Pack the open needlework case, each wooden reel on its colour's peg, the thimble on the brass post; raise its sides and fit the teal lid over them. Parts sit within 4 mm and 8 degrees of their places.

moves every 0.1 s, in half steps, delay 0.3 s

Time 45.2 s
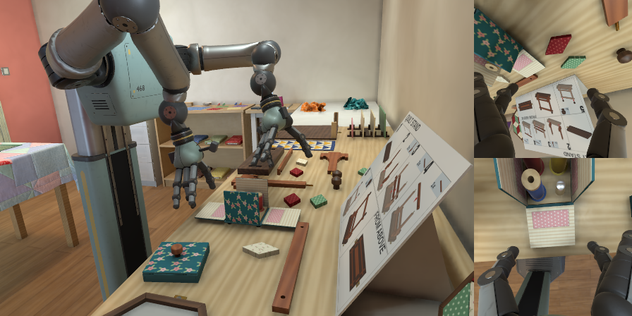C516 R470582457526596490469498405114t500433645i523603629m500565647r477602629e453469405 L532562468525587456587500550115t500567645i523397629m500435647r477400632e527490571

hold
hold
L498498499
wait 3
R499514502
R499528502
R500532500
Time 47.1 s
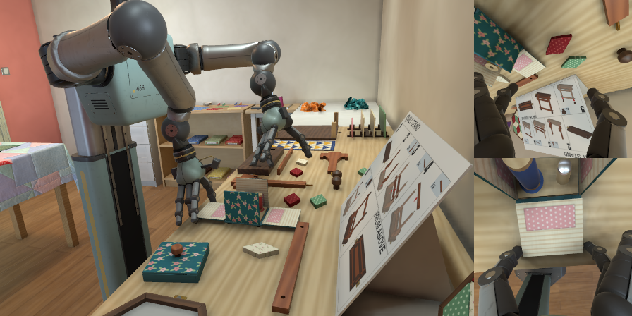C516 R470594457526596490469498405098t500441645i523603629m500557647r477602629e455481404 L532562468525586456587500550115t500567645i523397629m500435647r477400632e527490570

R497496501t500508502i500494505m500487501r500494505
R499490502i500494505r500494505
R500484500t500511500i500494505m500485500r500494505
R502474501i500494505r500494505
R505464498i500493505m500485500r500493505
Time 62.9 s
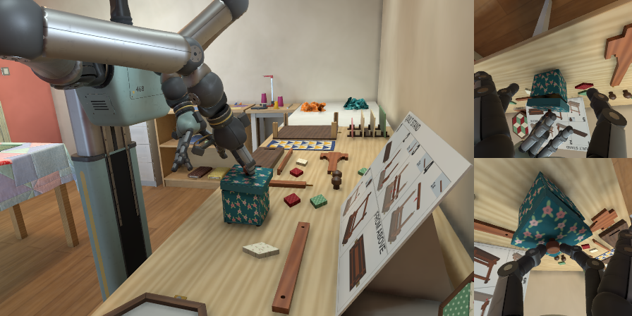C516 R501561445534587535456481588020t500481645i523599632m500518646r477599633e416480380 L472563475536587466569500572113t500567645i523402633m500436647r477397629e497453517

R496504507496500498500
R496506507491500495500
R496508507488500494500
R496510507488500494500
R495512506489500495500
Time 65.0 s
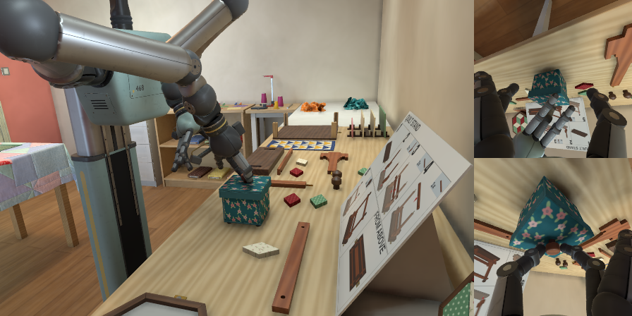C516 R499567448539589525455495589023t500479645i523599632m500519646r477598633e420480381 L472563475536587466569500572113t500566645i523402633m500436647r477397629e497453517

R441434458r500502498e412482484
R433444454i500501499e405490487
R446460465499500502500
R466472478i500502498
R485486490i500503497
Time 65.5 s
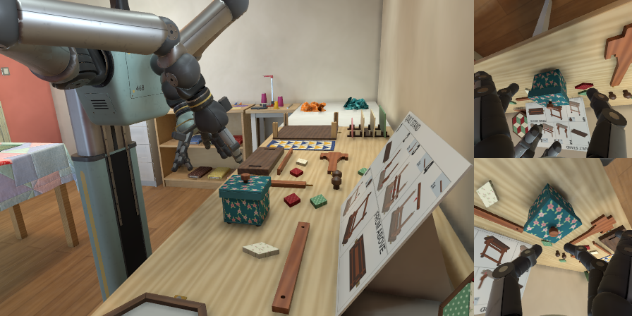C516 R491550441539588525455495589036t500473645i523602630m500526646r477601631e405474378 L472563475536587466569500572113t500566645i523402633m500436647r477397629e497453517

hold
hold
hold
Ri500504497
hold
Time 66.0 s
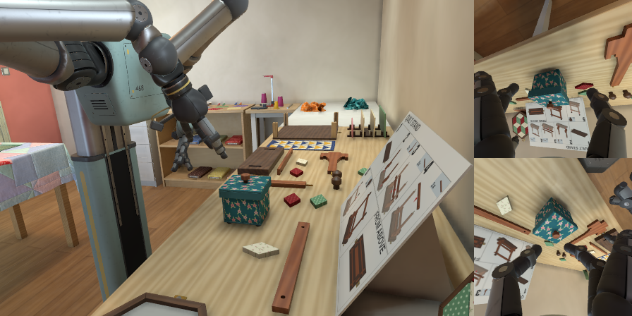C516 R482544435539589525455495589036t500472645i523600631m500526646r477602629e393475377 L472563475536587466569500572113t500566645i523402633m500436647r477397629e497453517

Ri500502498
hold
hold
hold
hold
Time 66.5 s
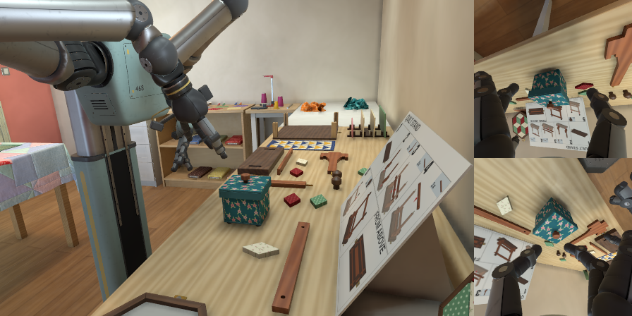C516 R482544435539589525455495589036t500472645i523603629m500526646r477602629e393475377 L472563475536587466569500572113t500566645i523402633m500436647r477397629e497453517

hold
hold
hold
hold
hold
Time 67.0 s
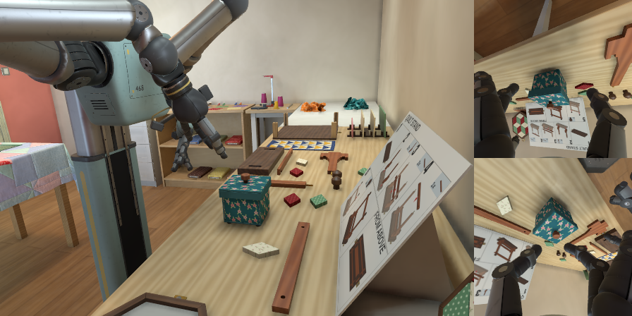C516 R482544435539589525455495589036t500472645i523603629m500526646r477602629e393475377 L472563475536587466569500572113t500566645i523402633m500436647r477397629e497453517

hold
hold
hold
hold
hold
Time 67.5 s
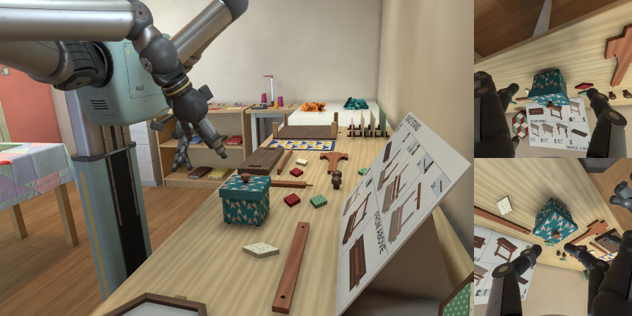C516 R482544435539589525455495589036t500472645i523603629m500526646r477602629e393475377 L472563475536587466569500572113t500567645i523402633m500436647r477397629e497453517

done
